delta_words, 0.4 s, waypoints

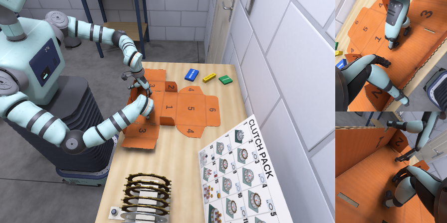R -104 747 602, 0 100 0, 17 0 99, 16, tips 12 19 88, 14 59 89, 5 36 61. L -160 699 706, -46 88 10, -87 -47 18, 81, tips 12 16 101, 17 -89 104, 3 -90 105. Base. Camera 745, -1 77 64, 100 1 0

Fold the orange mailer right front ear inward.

R right 1 down 5 cw 2 open 4t502498503i499503503m500500500 L right 2 down 8 tipaway 2 tipleft 9 close 7t500486505i500500500m500500500 B500500500
